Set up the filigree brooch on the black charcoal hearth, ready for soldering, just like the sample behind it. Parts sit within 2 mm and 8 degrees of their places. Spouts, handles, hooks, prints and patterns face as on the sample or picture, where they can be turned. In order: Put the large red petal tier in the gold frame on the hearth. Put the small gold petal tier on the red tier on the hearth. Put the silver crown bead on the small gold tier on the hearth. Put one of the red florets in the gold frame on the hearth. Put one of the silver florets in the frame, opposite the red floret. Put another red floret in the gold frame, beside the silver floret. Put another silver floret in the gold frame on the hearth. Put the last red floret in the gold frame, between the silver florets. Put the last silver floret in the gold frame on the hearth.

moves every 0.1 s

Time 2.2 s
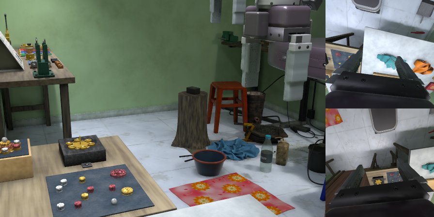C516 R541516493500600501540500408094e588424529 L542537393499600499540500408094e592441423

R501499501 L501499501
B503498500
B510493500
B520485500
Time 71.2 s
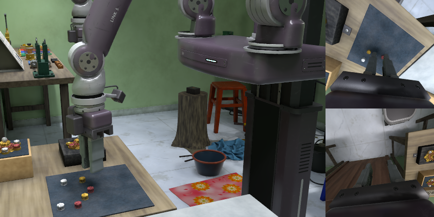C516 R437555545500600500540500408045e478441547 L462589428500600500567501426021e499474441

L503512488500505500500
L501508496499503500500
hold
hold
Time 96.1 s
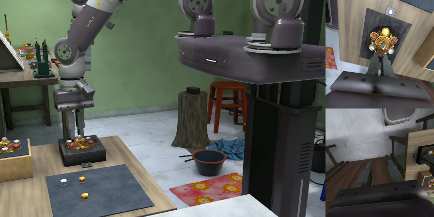C516 R437555545500600500540500408045e478441547 L440590483500600500412500453013e490484475

L502501499
hold
hold
hold
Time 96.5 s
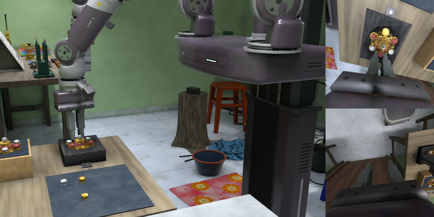C516 R437555545500600500540500408045e478441547 L441590483500600500412500453013e490484475

L501499500500500500508
hold
hold
hold
L501496499
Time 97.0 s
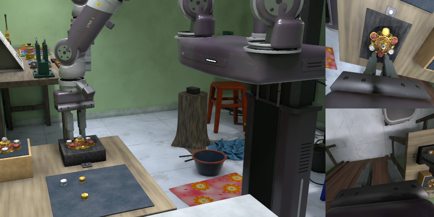C516 R437555545500600500540500408045e478441547 L441590483500600500412500453021e490484475

L501490499
L502485494
L503482485
L504485472
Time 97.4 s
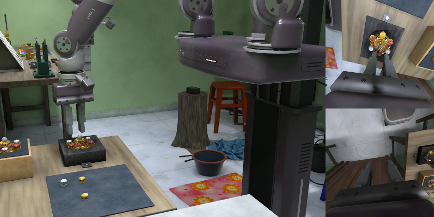C516 R437555545500600500540500408045e478441547 L441584479500600500412500453021e491480473

L505492458
L506499450
L505502447
L506504447
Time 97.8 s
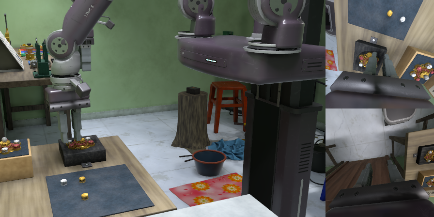C516 R437555545500600500540500408045e478441547 L443584458500600501412500453021e492477462

L506506447
L506507449
L506507452
L505508460
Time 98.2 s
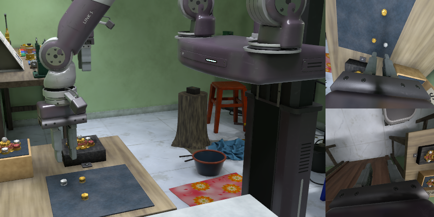C516 R437555545500600500540500408045e478441547 L444586440500600501411500453021e493480449

L504511470
L502512481
L501511491
L501507497
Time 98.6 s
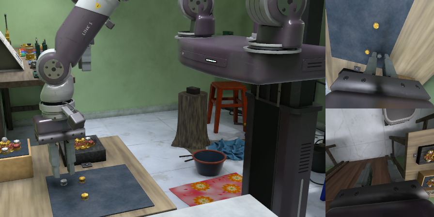C516 R437555545500600500540500408045e478441547 L445592430500600500411500453021e492484443

hold
L501500500
hold
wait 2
L502505500
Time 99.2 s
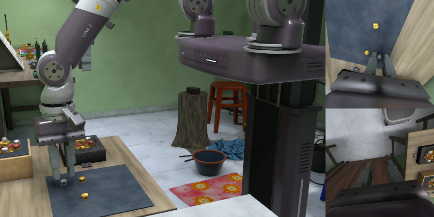C516 R437555545500600500540500408045e478441547 L445592430500600500412500453021e492485443

L502510500
L502511500
L501508500
L501504500
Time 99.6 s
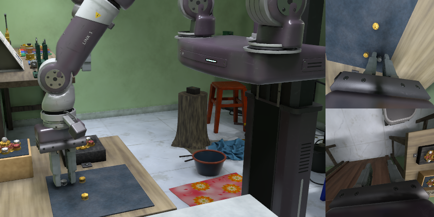C516 R437555545500600500540500408045e478441547 L445597430500600500412500453021e492489443

hold
hold
L501499500500500500497
L501499500500500500496
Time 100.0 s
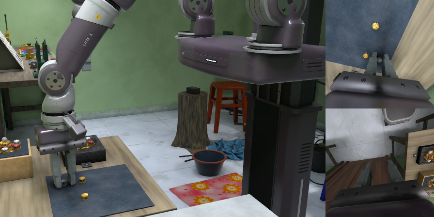C516 R437555545500600500540500408045e478441547 L445597430500600500412500453017e491489443

hold
L501499500500500500497
hold
L501499500500500500497
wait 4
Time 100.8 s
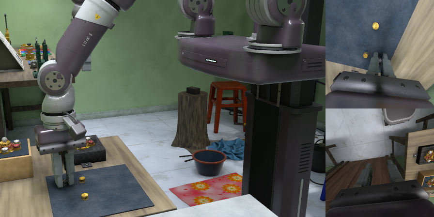C516 R437555545500600500540500408045e478441547 L445597430500600500412500453013e491489443

L501493500
L501486501
L501477506
L503471514
